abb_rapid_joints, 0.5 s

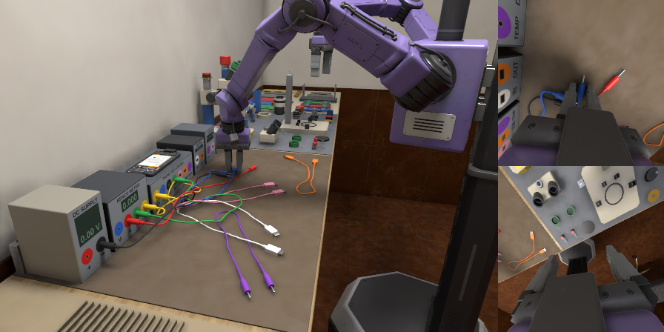R joints 139 39 61 106 94 104 -157, 447 -142 260, 0 0 -100, 0 -100 0, 94. L joints 132 24 10 96 -19 -45 -39, 531 285 15, 4 -8 -100, -90 -44 0, 20. Torso joints 637. Base. Camera -35 1086 412, 50 -78 -37, -84 -54 0
T_ROB_R: MoveAbsJ [139.2,38.6,60.9,105.6,94.2,104.0,-156.7], vmax, fine, tool0;
T_ROB_R: g_MoveTo 93.6;
T_ROB_L: MoveAbsJ [131.8,24.0,10.3,95.8,-18.8,-44.9,-39.4], vmax, fine, tool0;
T_ROB_L: g_MoveTo 20.4;
Set_torso [637.2];
Set_base [0.0,0.0,0.0];

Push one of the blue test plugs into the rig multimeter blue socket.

T_ROB_L: MoveAbsJ [131.9,24.2,10.1,96.0,-18.9,-44.8,-39.6], vmax, fine, tool0;
T_ROB_L: g_MoveTo 5.0;
